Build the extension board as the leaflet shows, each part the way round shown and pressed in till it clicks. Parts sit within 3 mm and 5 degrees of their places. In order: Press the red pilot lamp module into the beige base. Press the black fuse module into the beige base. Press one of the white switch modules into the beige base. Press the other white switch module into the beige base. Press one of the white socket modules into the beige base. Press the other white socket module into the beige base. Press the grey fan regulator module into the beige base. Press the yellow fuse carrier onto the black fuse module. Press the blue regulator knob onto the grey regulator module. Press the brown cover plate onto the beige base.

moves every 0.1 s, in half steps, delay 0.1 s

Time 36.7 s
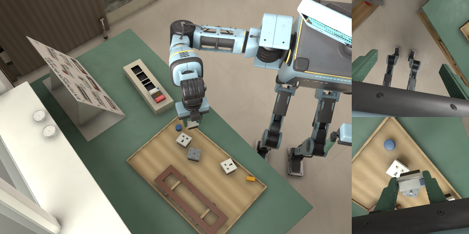C558 R500768418500600500595500531044e496726497 L621737365500600501402500522110e697695371

R432500588502486500500
R432500588500488500500e532486574
R432500588500488502500
R434502586502486502500
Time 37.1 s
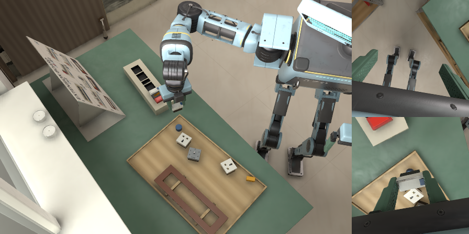C558 R485768437501600499592500540044e504722514 L621737365500600501402500522110e697694371

R432502588502488500500
R432502588500488500500e529496544
R434506588500488500500e524498535
R434508586502490500500e520502528
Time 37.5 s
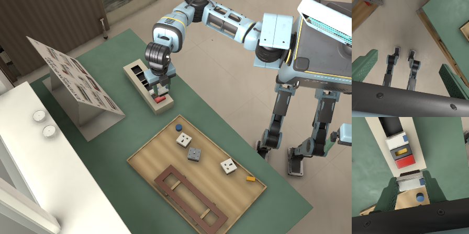C558 R470769457500600499587500549044e510721523 L621737365500600501402500522110e697695370

R434510586502490500500
R440516579502492502500
R450520564502494502500
R468524543
